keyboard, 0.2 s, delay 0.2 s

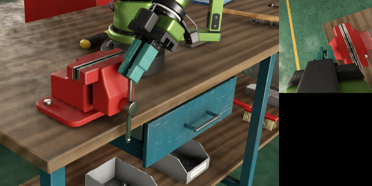R -1 346 817, -48 77 -43, -66 0 75, 15. Camera 1246, 2 43 90, 100 -5 0

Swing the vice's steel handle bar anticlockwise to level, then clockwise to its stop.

> a3 s3 i1 e1 x14
